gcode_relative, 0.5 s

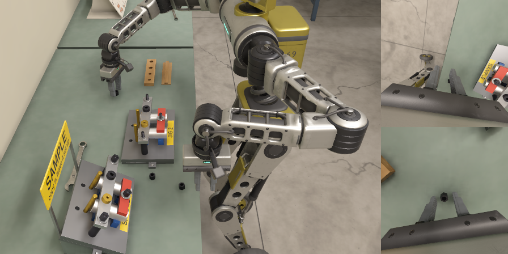R 498 -213 21, 0 -1 -100, 43 90 0, 39. L 240 450 173, 0 0 -100, 100 -10 0, 26. Base. Camera 355 1099 924, -9 -76 -65, -99 12 0

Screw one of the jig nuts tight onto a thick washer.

T1 G91 G1 X-0.1 Y0.1 Z-4.9 A0.0 B0.0 C0.0 S0.0
